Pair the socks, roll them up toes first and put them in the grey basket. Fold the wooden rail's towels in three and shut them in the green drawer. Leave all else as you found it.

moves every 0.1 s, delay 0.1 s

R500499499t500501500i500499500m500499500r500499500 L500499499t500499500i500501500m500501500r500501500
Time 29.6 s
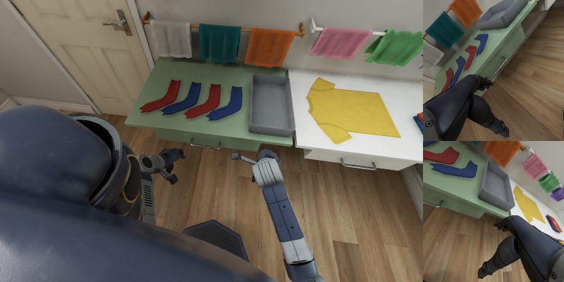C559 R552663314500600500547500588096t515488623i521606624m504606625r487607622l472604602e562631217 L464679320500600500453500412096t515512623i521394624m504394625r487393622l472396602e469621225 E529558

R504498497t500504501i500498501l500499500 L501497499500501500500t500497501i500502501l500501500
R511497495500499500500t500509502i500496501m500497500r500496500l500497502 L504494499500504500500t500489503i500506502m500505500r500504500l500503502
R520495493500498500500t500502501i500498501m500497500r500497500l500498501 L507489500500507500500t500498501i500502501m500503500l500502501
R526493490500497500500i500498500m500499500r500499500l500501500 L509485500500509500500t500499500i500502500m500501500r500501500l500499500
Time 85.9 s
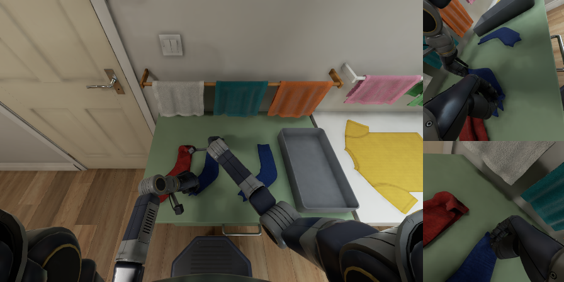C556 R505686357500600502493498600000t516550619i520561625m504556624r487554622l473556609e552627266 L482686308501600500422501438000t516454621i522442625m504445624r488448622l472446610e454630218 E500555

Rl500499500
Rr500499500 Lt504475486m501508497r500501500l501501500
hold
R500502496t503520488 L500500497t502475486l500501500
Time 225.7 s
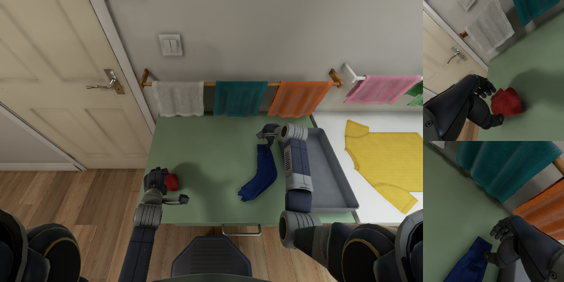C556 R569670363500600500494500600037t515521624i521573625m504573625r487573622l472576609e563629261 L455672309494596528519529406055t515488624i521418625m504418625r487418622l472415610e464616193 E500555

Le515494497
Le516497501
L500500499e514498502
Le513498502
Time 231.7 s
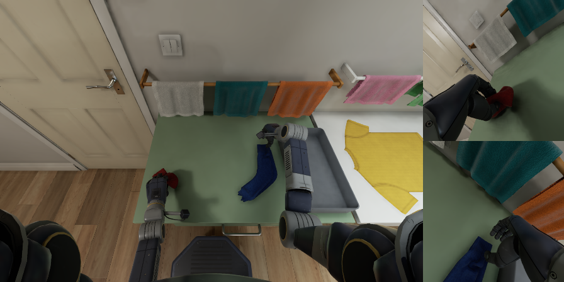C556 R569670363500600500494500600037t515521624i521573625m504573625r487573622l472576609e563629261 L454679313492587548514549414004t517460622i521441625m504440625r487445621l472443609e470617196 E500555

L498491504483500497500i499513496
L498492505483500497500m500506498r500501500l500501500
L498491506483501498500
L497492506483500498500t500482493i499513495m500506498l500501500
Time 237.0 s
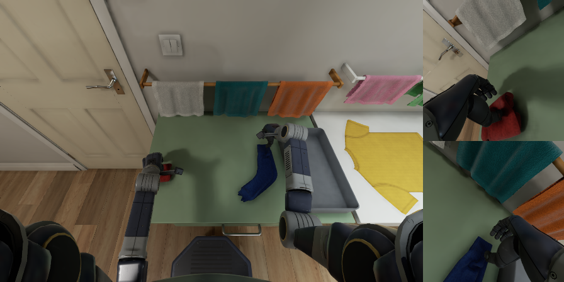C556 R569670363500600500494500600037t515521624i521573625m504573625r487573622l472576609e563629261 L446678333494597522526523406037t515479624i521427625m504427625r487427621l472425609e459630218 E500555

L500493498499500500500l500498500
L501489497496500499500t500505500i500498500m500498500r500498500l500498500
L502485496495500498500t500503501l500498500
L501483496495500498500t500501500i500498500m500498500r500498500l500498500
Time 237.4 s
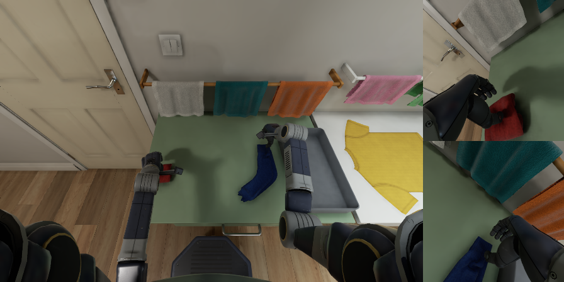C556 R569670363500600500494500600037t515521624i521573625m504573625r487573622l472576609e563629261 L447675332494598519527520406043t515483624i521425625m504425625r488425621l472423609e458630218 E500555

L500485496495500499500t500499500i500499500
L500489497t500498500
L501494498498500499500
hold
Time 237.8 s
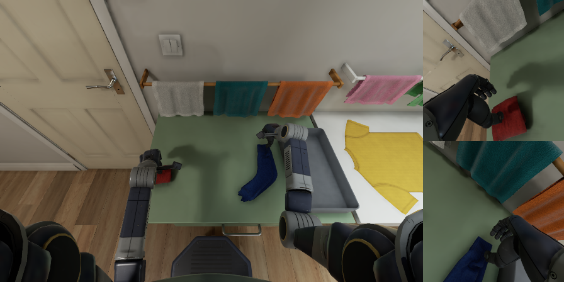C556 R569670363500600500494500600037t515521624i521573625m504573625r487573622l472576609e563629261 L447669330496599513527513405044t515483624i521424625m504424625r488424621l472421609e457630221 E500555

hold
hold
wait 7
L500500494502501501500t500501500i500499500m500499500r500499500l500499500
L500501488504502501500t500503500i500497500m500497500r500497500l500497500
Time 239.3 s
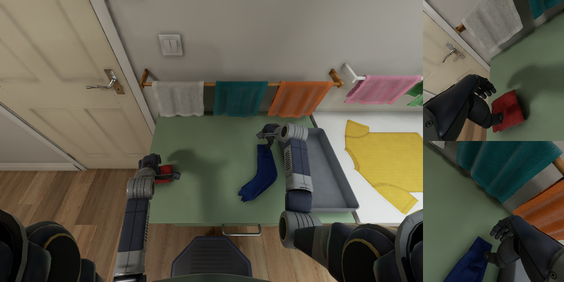C556 R569670363500600500494500600037t515521624i521573625m504573625r487573622l472576609e563629261 L447670323495598521522522405051t515486624i521420625m504420625r488420621l472417609e464625208 E500555

L500506486509504502500t500504500i500496500m500496500r500496500l500497500
L500507491509503502500t500503500l500497500
L500509495511502502500t500504500i500496500m500496500r500496500l501496500
L500511497514501502500m500497500
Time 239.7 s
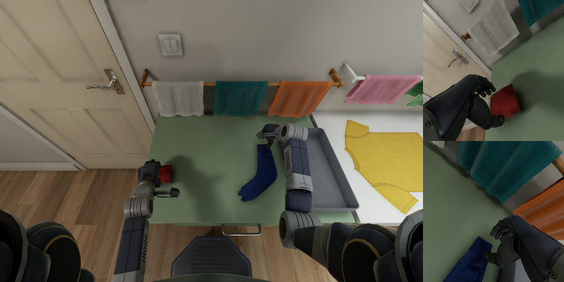C556 R569670363500600500494500600037t515521624i521573625m504573625r487573622l472576609e563629261 L447672319494594533516533407059t515490624i521416625m504416625r488416621l472414609e464622201 E500555

L500513497515500502500t500504500i500496500m500496500r500496500
L500513497515500502500t500504500i500497500m500496500r500497500l500498499
L499511497514500502500t500504500i500497500r500497500l500497499
L499508498512500502500t500499500i500501500m500501500r500501500l500499500
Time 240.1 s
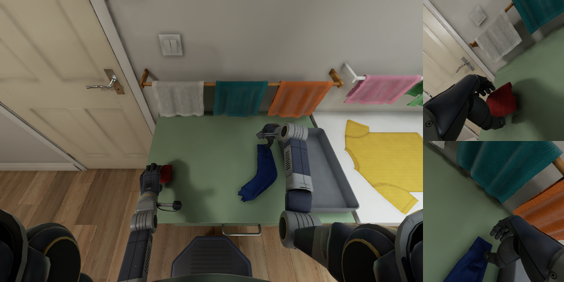C556 R569670363500600500494500600037t515521624i521573625m504573625r487573622l472576609e563629261 L447678319491583554514555418069t515495625i521411625m504411625r487411621l473410609e464620198 E500555

L500505500509500502500t500499500r500501500
L500503500505500501500t500496500i500504500m500504500r500504500l500504501
L500503501502500500500t500497500m500501500r500507500l500507501
L499503502502500500500t500491500i500506500m500503500r500507500l500507500
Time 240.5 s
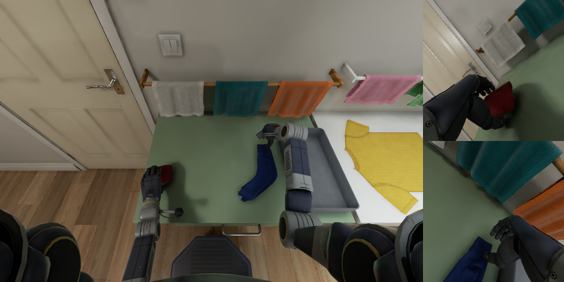C556 R569670363500600500494500600037t515521624i521573625m504573625r487573622l472576609e563629261 L447680319489577563512564424065t515493625i521413625m504413625r488412621l473410609e464621200 E500555

L499503503503500500500t501484499i500510500m500505500r500506500l500505500
L499502503503500500500t501484498i500510499m500507499r500504500l500503500
L500501503502500500500t501481496i500513499m500509499r500506500l500505500
L500501502502500501500t501486497i500511499m500509499r500508500l500508500
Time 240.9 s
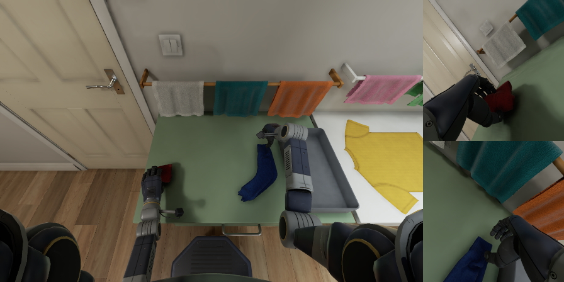C556 R569670363500600500494500600037t515521624i521573625m504573625r487573622l472576609e563629261 L447681320489574566512567427042t516478624i521423625m504418625r488420621l473418609e463622201 E500555

L499500502503500501500t500494499i500507500m500507500r500508500l500508500
L499500502503500500500t499500501m500505500r500507500l500507500
L499501502503500500500t499505501i500499500m500502500r500502500l500502500
L500502501t499507502i500498501m500501501
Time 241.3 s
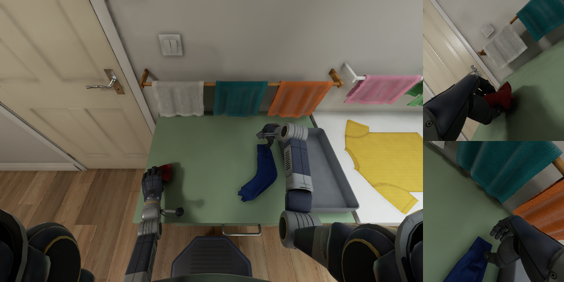C556 R569670363500600500494500600037t515521624i521573625m504573625r487573622l472576609e563629261 L447681322488572569512570429022t516467622i521432625m504427624r488429622l473427609e463623203 E500555

L500501500502500500500t499509502i500497501r500498500l500498500
L500501500t499504502i500500501m500502501r500501500l500501500
L499501500t500497500i500502500m500501500r500505500l500505500
Lt501487497i500507498m500503499
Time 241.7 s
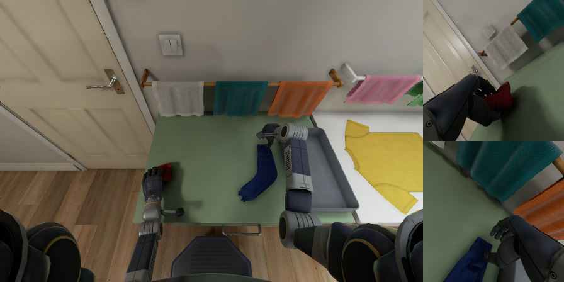C556 R569670363500600500494500600037t515521624i521573625m504573625r487573622l472576609e563629261 L447682322488570571512572431031t515476624i521430626m504429625r488430622l473428609e463624204 E500555

L500501500t502479494i500511497m500505498r500505500l500505500
L500501500t502480493i499511497m500506498
Lt501486495
L499501499i499509498m501504499r500502500l500501500
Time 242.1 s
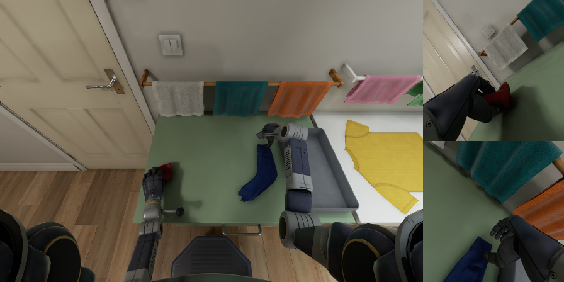C556 R569670363500600500494500600037t515521624i521573625m504573625r487573622l472576609e563629261 L447682323488570571512572431013t516462621i521435624m504433624r488435622l472433609e463624205 E500555

Ll500501500
L500501499t501488496i500510497m500504499l500502500
L500501499i500511497r500501500
L500501500499500500500t501487496r500501500l500502500
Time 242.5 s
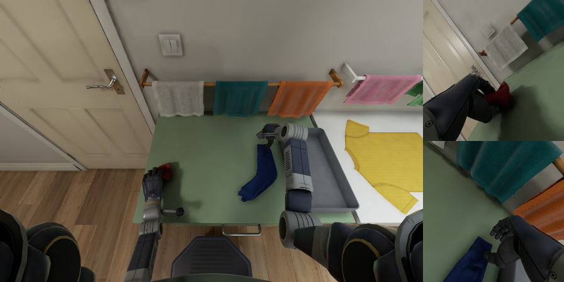C556 R569670363500600500494500600037t515521624i521573625m504573625r487573622l472576609e563629261 L447683323488570571512572431012t516462621i520435625m504434624r488437622l472435609e463624205 E500555

L500501500m500504499
Lt501487495r500501500
Lt501486495i500512497m501505499r500502500l500501500
L499501499
hold
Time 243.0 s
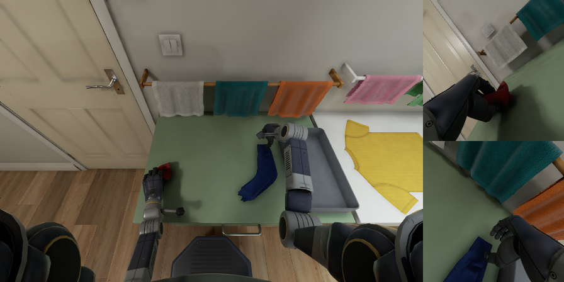C556 R569670363500600500494500600037t515521624i521573625m504573625r487573622l472576609e563629261 L447683323488570570512571431011t516461622i521435625m504435624r488439622l472437609e463624205 E500555

L500500499i499513496m500505499r500501500l500501500
hold
Lt501485494
Lm500505498r500501500l500501500
Li500513496
hold
hold
Lm500505499
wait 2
R500493497 L499494500499501500500
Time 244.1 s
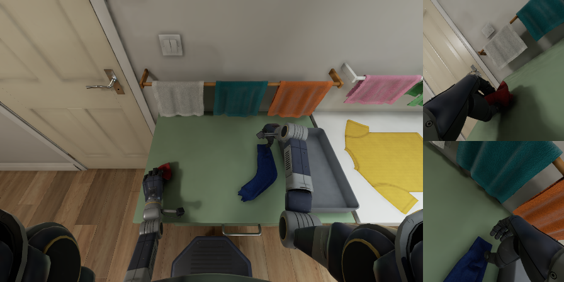C556 R569670363500600500494500600037t515521624i521573625m504573625r487573622l472576609e563629261 L447683323488570570512571431011t517462622i521436625m504436625r488441622l472439609e463624205 E500555

R500485495 L499486500498502500500t501484494i499514496m501506498r500501500
R501479493 L500479499498504500500
R501475491 L500475499497504500500l500501500
R502477488 L500475500496504500500
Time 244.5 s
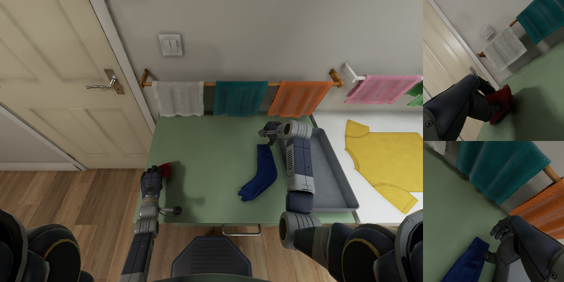C556 R569662361500600500494500600037t515521624i521573625m504573625r487573622l472576609e563629260 L447675323492573568508568427011t517462623i520436625m504436625r488442622l472439609e460622200 E500555

R503482486 L501476501496504499500t501483493r500501500
R504485486 L504478502496504499500
R505486485500499500500 L508480504497504500500
R506487484 L512481506497503500500
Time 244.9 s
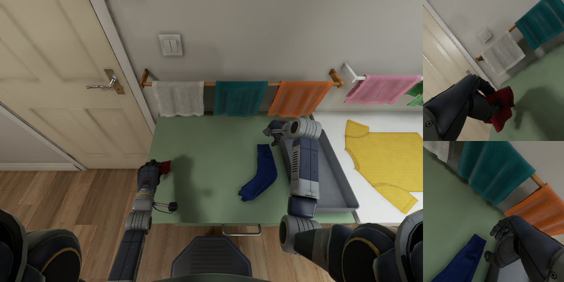C556 R571655356500600500494500600037t515521624i521573625m504573625r487573622l472576609e563630258 L448667324496577564505564423010t517462623i520436625m504437625r488442622l472440609e455621198 E500555

R507488483 L516481508496503500500i500514496
R508489482500499500500 L519481510496503500500
R509491480 L522482512497503500500m500506498
R510491479 L526484514496504500500l500501500
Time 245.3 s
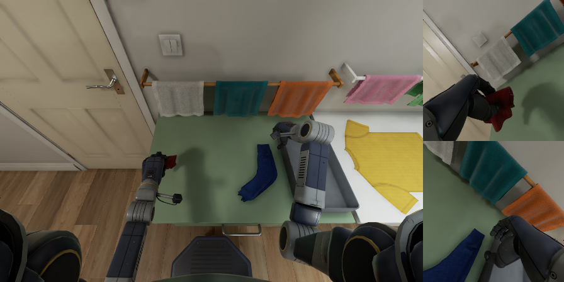C556 R574650348500600501492499600037t515521624i521573625m504573625r487573622l472576609e562631255 L456659328499580559501559420010t517462623i521437626m504437625r488442622l472440609e453622199 E500555

R511492479499499500500 L530486515496504500500t500482493
R512493478 L533488517496504500500
R513495477 L535490518496503500500
R513496477 L536492518497503500500i500514495r500501500
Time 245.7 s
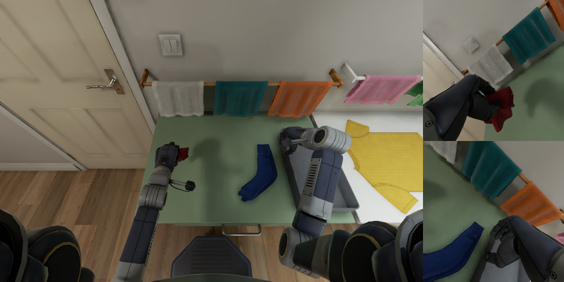C556 R580647338500600500491500600037t515521624i521573625m504573625r487573622l472576609e561632249 L471653336502585553496553416010t517462623i521437626m504437625r488442622l472441609e457627210 E500555

R511497478500499500500 L533494517497503500500
R509498482 L528496513498503500500
R507499487 L520498510498502500500
R504499492 L511499505
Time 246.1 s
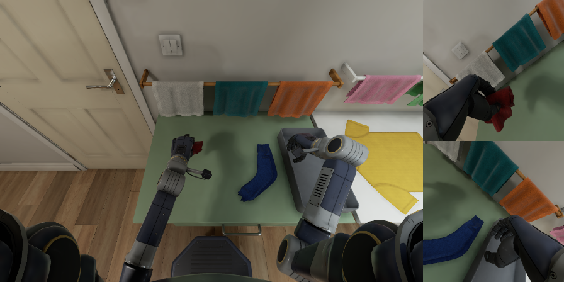C556 R584646331500600500490500600037t515521624i521573625m504573625r487573622l472576609e560632245 L483652342503586550493550414010t517463623i521437626m504437625r488443622l472441609e456630219 E500555

hold
hold
hold
hold
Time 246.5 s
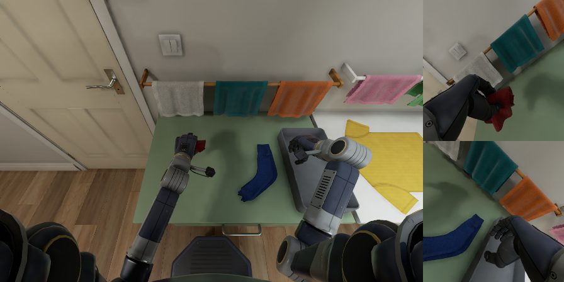C556 R585646330500600500490500600037t515521624i521573625m504573625r487573622l472576609e560632244 L485651343503587550493550414010t517463623i521437626m504437625r488443622l472441609e454631222 E500555

hold
hold
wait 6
B500498500
B500493500
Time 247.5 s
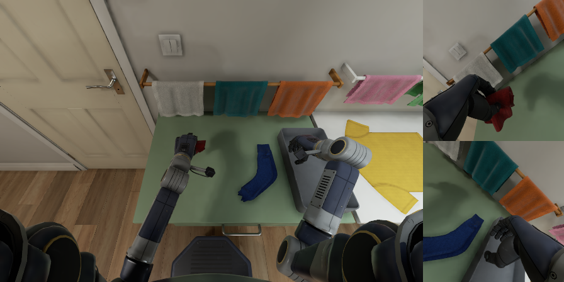C556 R585646330500600500490500600037t515521624i521573625m504573625r487573622l472576609e560632244 L484651343503587550493550414010t517463623i521437626m504437625r488443622l472441609e454631222 E500555

B500484500
B500475500
B500467500
B500459499
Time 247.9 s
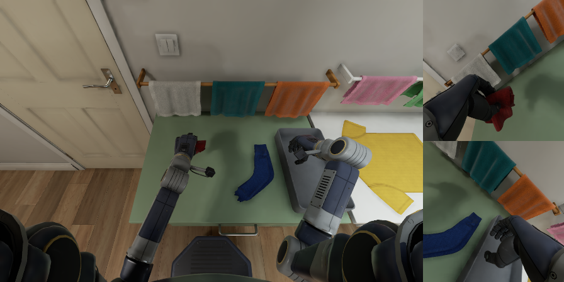C556 R585646330501600500490500600037t515521624i521573625m504573625r487573622l472576609e561632244 L485652343504587550493550414010t517463623i521437626m504437625r488443622l472441609e456631222 E500555

B500452499
B500447500
B500444500
B500440499
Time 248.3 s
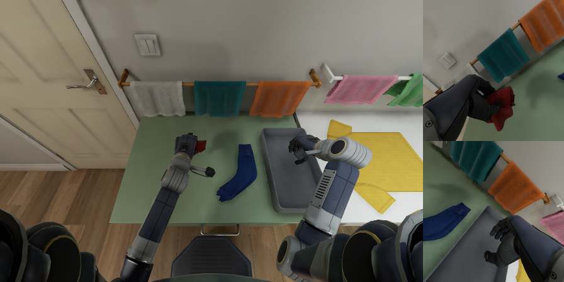C556 R585646330500600500490500600037t515521624i521573625m504573625r487573622l472576609e563632244 L485651343504587550493550414010t517463623i521437626m504437625r488443622l472441609e458631222 E500555

B500438499
B500437500
B500437500
B500438499
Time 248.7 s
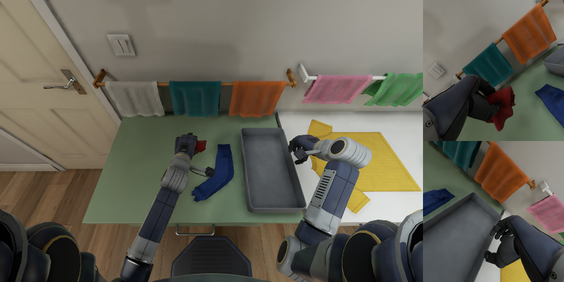C556 R585646330500600500490500600037t515521624i521573625m504573625r487573622l472576609e560632244 L484651343504587550493550414010t517463623i521437626m504437625r488443622l472441609e454631222 E500555

B499441499
B499446499
B500451500
B500457500
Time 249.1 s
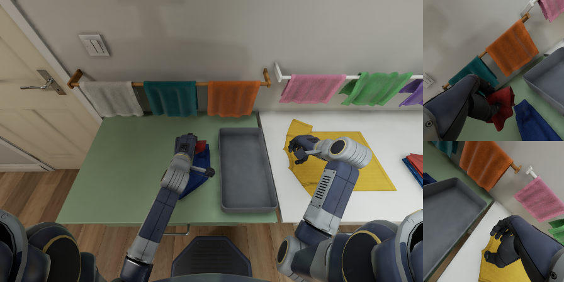C556 R584646330500600500490500600037t515521624i521573625m504573625r487573622l472576609e561632245 L484651343503587550493550414010t518463623i521437626m504437625r488443622l472441609e456631222 E500555

B500464500
B500472499
B500480500
B500488500
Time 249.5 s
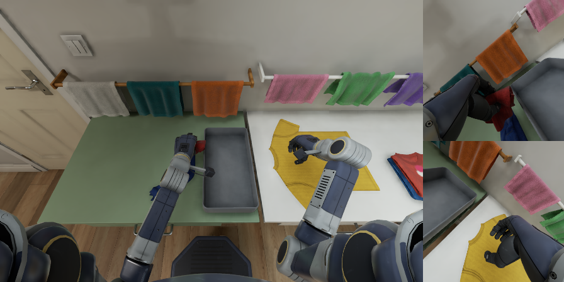C556 R584646330500600500490500600037t515521624i521573625m504573625r487573622l472576609e558632244 L484651343503587550493550414010t518463623i521437626m504437625r488443622l472441609e453631222 E500555

hold
hold
R498499499
hold
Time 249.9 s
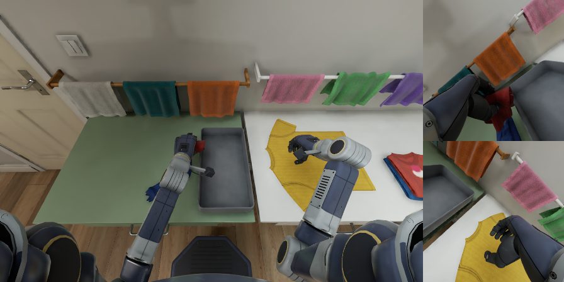C556 R584646330500600500490500600037t515521624i521573625m504573625r487573622l472576609e559632244 L484651343503587550493550414010t518463623i521437626m504437625r488443622l472441609e454631222 E500555

hold
R501500499 L506499501
L510500504
L514500508
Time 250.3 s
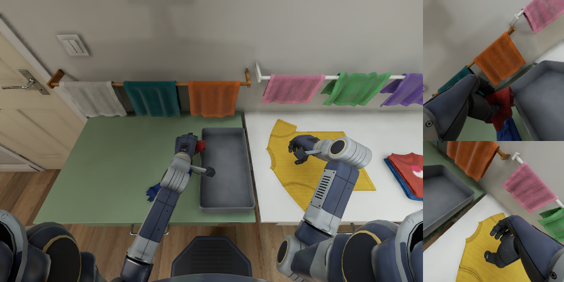C556 R585646330500600500490500600037t515521624i521573625m504573625r487573622l472576609e559632244 L485651344503587550493550414010t518463623i521437626m504437625r488443622l472441609e454631223 E500555

L517500510
L520501511500499500500
L521501511
L521501511
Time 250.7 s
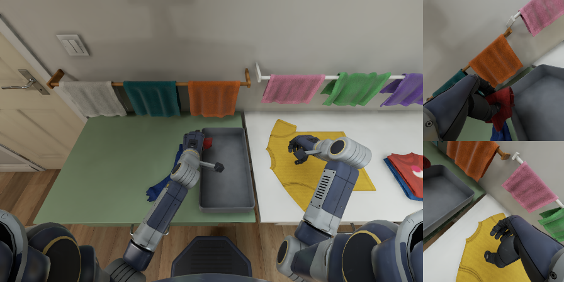C556 R585646330500600500490500600037t515521624i521573625m504573625r487573622l472576609e560632244 L494652349503587550494550413010t518463623i521437626m504437625r488443622l472441609e448632236 E500555

L520502511
L518502511
L517503510500499499500
L516503510
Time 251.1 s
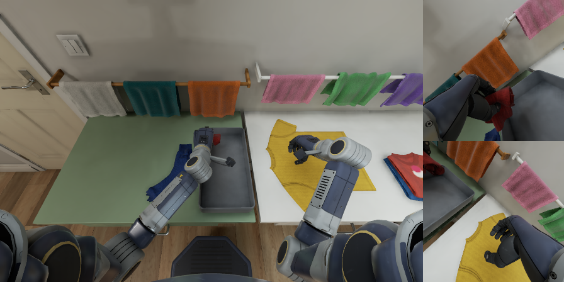C556 R584646329500600500490500600037t515521624i521573625m504573625r487573622l472576609e559632244 L502653354503587550494550414010t518463623i521437626m504437625r488443622l472441609e446632246 E500555

L516503511
L515504511
L514506511501500500500
L513510512
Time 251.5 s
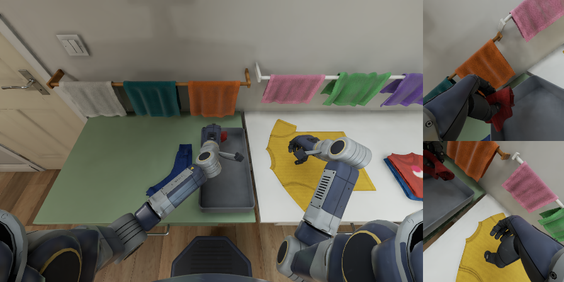C556 R584646329500600500490500600037t515521624i521573625m504573625r487573622l472576609e559632244 L510655360503587550495550414010t517463623i521437626m504437625r488443622l472441609e447629260 E500555

L513513512
L512516512
L510519510501500500500
L507520507
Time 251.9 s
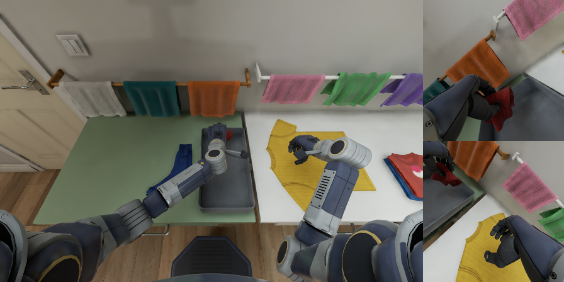C556 R584646329500600500490500600037t515521624i521573625m504573625r487573622l472576609e559632244 L515661365503586550495551414010t517463623i521437626m504437625r488443622l472441609e450627266 E500555

L505520502
L502520497501500500500
L501521492502500500500
L500520488
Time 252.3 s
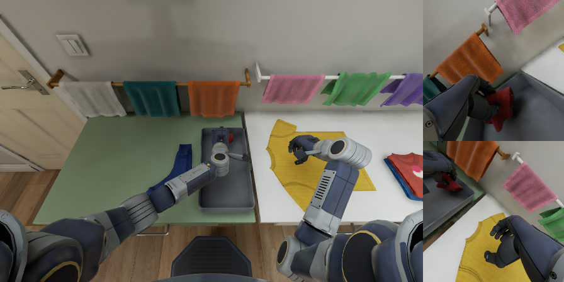C556 R584646329500600500490500600037t515521624i521573625m504573625r487573622l472576609e559632244 L517671366502585552496552415010t517463623i521437626m504437625r488443622l472441609e454625269 E500555

L499517486501501500500
L498514484e497502495
L499511483501500500500e497502494
L499507485e498503493
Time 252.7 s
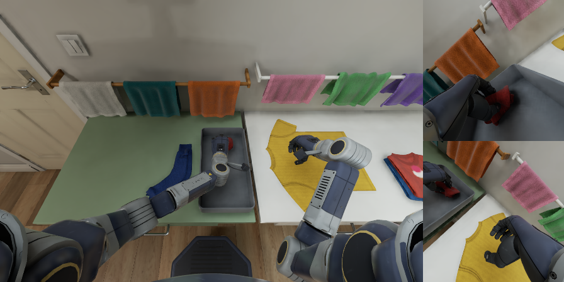C556 R584646329500600500490500600037t515521624i521573625m504573625r487573622l472576609e559632244 L517678361503585553495553416010t518463623i521437626m504437625r488443622l472441609e453626267 E500555

L499505487501500500500
L499502493
hold
hold
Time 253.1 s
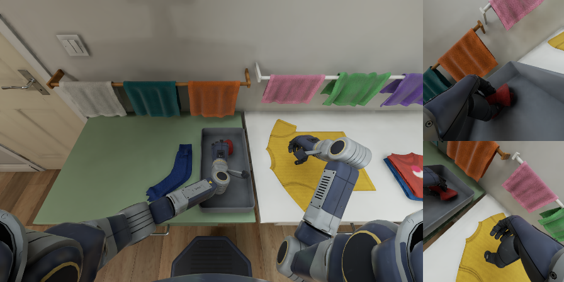C556 R584646329500600500490500600037t515521624i521573625m504573625r487573622l472576609e559632244 L517681356503584555495555416010t517463623i521437625m504437625r488443622l472441609e452627264 E500555

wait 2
L499499501
L500499502
L500499503
L500499503t499487495i499511497m500505499r500499500l500499500
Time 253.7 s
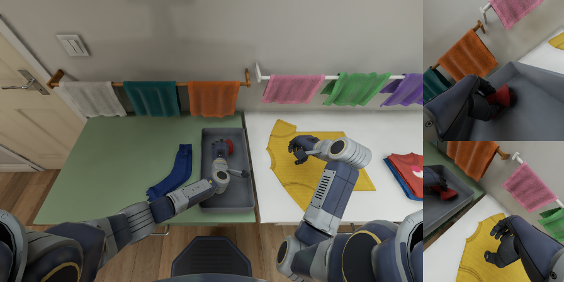C556 R585646329500600500490500600037t515521624i521573625m504573625r487573622l472576609e559632244 L518681357503584555495555416010t517463623i521437625m504437625r488443622l472441609e453627265 E500555

L500499502t498499499i499504499m500501500r500495500l500495500
L500499502t498506501i500499500m500499500r500493500l500493500
L499498502t498508501i500498500m500497500r500492500l501493500
L499498501t498509501i500495500m500495500r500493500l501494500
